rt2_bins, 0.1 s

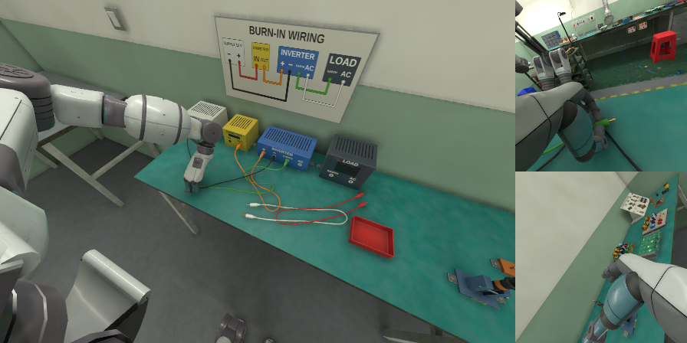R 361 -540 302, 87 45 -19, 43 -89 -13, 119, tips 21 -14 152, 30 130 154, 6 130 155. L 457 465 3, -8 21 -97, 95 31 -1, 0, tips 23 -44 132, 28 -70 134, 9 -54 89. Base. Head 26 51. Camera 191 33 623, 57 28 -77, 44 -90 0

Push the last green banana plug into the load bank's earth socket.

0 128 128 128 128 128 128 0 128 128 128 128 128 128 128 128 128 128 128 128 128 128 128 255 128 128 128 128 128 128 128 128 127 128 128 128 128 128
